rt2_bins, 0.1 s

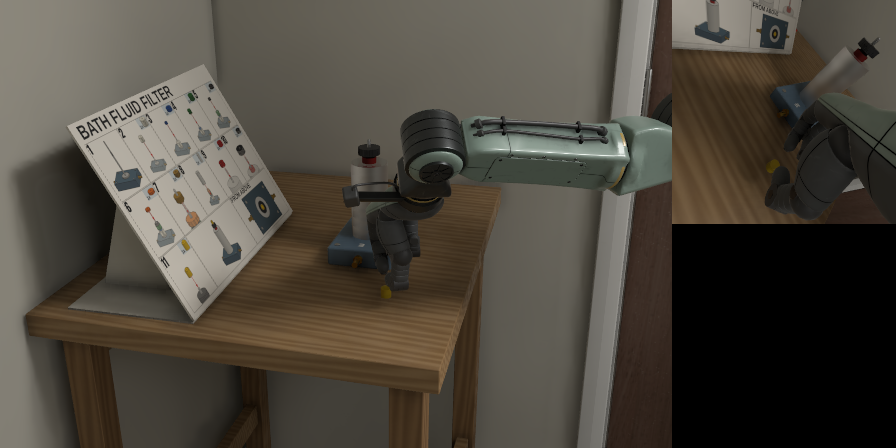R 578 173 22, 0 0 -100, 57 -82 0, 14, tips 23 32 128, 23 78 130, 8 52 89, -13 49 79. Base. Camera 223 1148 522, 38 -85 -37, -92 -40 -2

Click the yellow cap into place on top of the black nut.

0 128 128 127 128 128 128 225 128 128 128 128 128 128 128 128 128 128 128 129 128 128 128
